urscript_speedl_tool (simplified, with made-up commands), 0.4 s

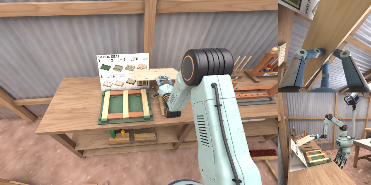R 148 532 605, -11 -5 99, 6 -100 -4, 2, tips 0 -10 142, 5 7 142, -5 7 142. Base. Head -5 48. Camera 1563, 0 74 67, 100 0 0

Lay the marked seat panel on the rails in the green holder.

speedl(in_tool([0.156, -0.010, -0.029, 0.01, -0.01, 0.01]), a=5)
rq_move(217)
set_thumb([0.000, 0.000, 0.000])
set_index([0.000, 0.000, 0.000])
set_middle([0.000, 0.000, 0.000])
set_base([0.000, 0.000, 0.000])
set_head([0.00, 0.00])
